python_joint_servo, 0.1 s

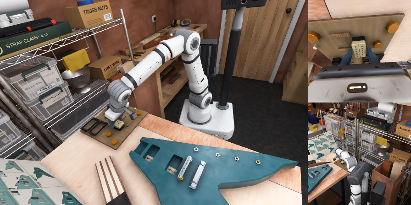R joints 34 13 95 -26 65 77, 446 -365 49, -9 -41 -91, 98 -21 0, 47. Torso joints 336. Base. Camera 877 42 561, -72 -32 -61, -31 94 -13
arm.servo_j([0.593, 0.222, 1.659, -0.447, 1.129, 1.352])
arm.gripper.move(0.047)
torso.move(0.336)
base.move(0.000, 0.000, 0.000)

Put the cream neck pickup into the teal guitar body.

arm.gripper.move(0.007)
